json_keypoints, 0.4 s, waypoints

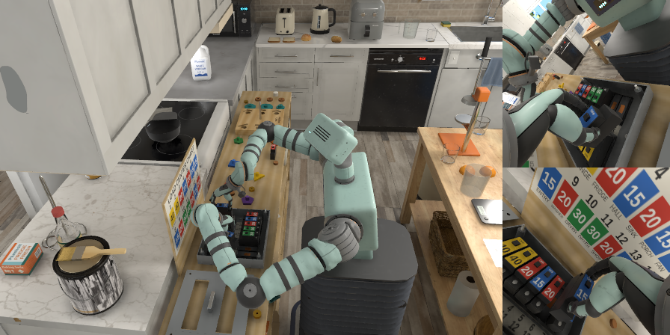R 519 -67 968, 0 0 -100, 100 1 0, 43, tips 13 12 104, 18 67 105, 4 67 105. L 465 102 980, 0 0 -100, 37 93 0, 20, tips 13 -23 104, 18 -55 105, 3 -55 105. Base. Camera 204 1083 2012, 13 -80 -58, -99 -13 -4
{"right": {"points": [518.9, -66.5, 1087.6, 488.2, -67.1, 967.4, 550.8, -66.6, 967.7], "thumb": [12.8, 11.9, 104.4], "index": [17.8, 67.0, 105.2], "middle": [3.7, 67.3, 105.2]}, "left": {"points": [464.8, 102.5, 1100.0, 472.3, 120.8, 980.0, 457.5, 83.9, 980.0], "thumb": [12.8, -22.7, 104.2], "index": [17.8, -54.8, 105.0], "middle": [3.1, -55.4, 105.0]}, "base": [0.0, 0.0, 0.000]}

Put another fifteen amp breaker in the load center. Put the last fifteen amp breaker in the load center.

{"right": {"points": [519.2, -66.4, 1045.2, 496.3, -66.0, 925.0, 543.9, -65.6, 925.3], "thumb": [13.8, 33.4, 100.4], "index": [17.5, 54.1, 103.2], "middle": [3.7, 58.4, 103.3]}, "left": {"points": [464.9, 102.3, 1100.2, 469.5, 113.6, 980.2, 460.3, 90.6, 980.2], "thumb": [14.9, -41.5, 98.3], "index": [17.2, -42.4, 101.0], "middle": [3.4, -48.9, 102.8]}, "base": [0.0, 0.1, 0.000]}
